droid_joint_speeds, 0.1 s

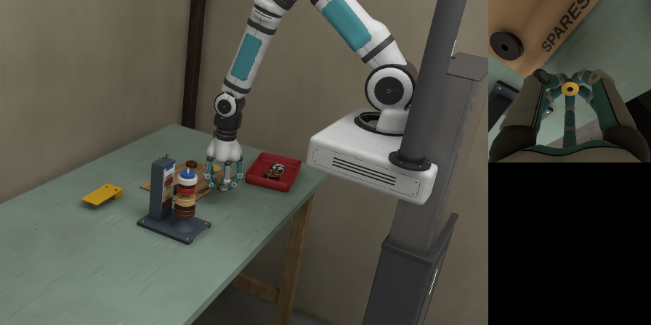R joints -10 42 122 0 16 -163, 469 72 62, 0 0 -100, -99 12 0, 26, tips 0 -19 146, 19 -7 147, 13 18 146, -12 18 146, -19 -7 146. Torso joints 788. Camera -269 1315 789, 43 -80 -41, -85 -52 12

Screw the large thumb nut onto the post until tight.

[-0.31, -0.49, 0.06, -0.01, 0.45, 0.00, 0.93, 0.000, 0.000, 0.000, 0.000, 0.000, 0.000, 0.000, 0.000, 0.000, 0.000, 0.000, 0.000, 0.000, 0.000, 0.000, -0.001]
